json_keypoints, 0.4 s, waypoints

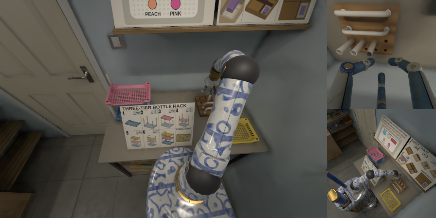R 593 -270 174, 27 -12 -96, 55 84 5, 38, tips 0 -27 147, 23 13 147, -23 14 146. Base. Camera 14 138 787, 59 -9 -80, -15 -99 0
{"arm": {"points": [561.0, -255.9, 289.0, 577.7, -294.3, 172.9, 609.3, -246.2, 175.8], "thumb": [0.0, -26.6, 146.6], "index": [23.2, 13.4, 146.5], "middle": [-23.4, 13.6, 146.4]}, "base": [0.0, 0.0, 0.000]}

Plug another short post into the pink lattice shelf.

{"arm": {"points": [547.7, -286.1, 281.3, 562.3, -327.5, 165.9, 595.4, -280.2, 167.6], "thumb": [0.0, -26.8, 146.7], "index": [23.3, 13.4, 146.4], "middle": [-23.4, 13.0, 146.7]}}
